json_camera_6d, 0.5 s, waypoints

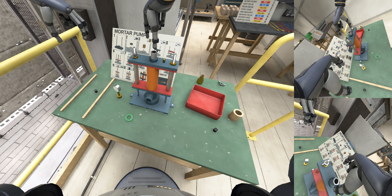R 14 -211 398, 0 64 77, -28 -74 61, 49, tips 15 3 124, 15 91 125, 6 43 74, -10 40 66, -21 39 60. L -279 -226 408, 0 64 77, -94 26 -22, 70, tips 15 -4 125, 24 -89 125, 7 -89 125, -10 -40 66, -21 -39 59. Base. Camera 1262, 0 -64 -77
{"right": {"position": [0.014, -0.211, 0.398], "rotation": [-0.961, 0.213, -0.178, -0.278, -0.742, 0.610], "gripper": 0.049, "thumb": [0.015, 0.003, 0.124], "index": [0.015, 0.091, 0.125], "middle": [0.006, 0.043, 0.074], "ring": [-0.010, 0.040, 0.066], "little": [-0.021, 0.039, 0.060]}, "left": {"position": [-0.279, -0.226, 0.408], "rotation": [0.341, 0.724, -0.600, -0.940, 0.263, -0.216], "gripper": 0.070, "thumb": [0.015, -0.004, 0.125], "index": [0.024, -0.089, 0.125], "middle": [0.007, -0.089, 0.125], "ring": [-0.010, -0.040, 0.066], "little": [-0.021, -0.039, 0.059]}, "base": [0.000, 0.000, 0.000]}

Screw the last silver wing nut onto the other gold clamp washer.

{"right": {"position": [0.139, -0.220, 0.432], "rotation": [-0.999, 0.030, -0.023, -0.037, -0.772, 0.635], "gripper": 0.050, "thumb": [0.015, 0.003, 0.124], "index": [0.015, 0.091, 0.125], "middle": [0.006, 0.043, 0.073], "ring": [-0.010, 0.040, 0.066], "little": [-0.021, 0.039, 0.060]}, "left": {"position": [-0.279, -0.226, 0.408], "rotation": [0.345, 0.726, -0.595, -0.938, 0.265, -0.222], "gripper": 0.070, "thumb": [0.015, -0.005, 0.125], "index": [0.024, -0.090, 0.125], "middle": [0.007, -0.090, 0.125], "ring": [-0.010, -0.040, 0.066], "little": [-0.022, -0.040, 0.059]}, "base": [0.001, 0.000, 0.000]}
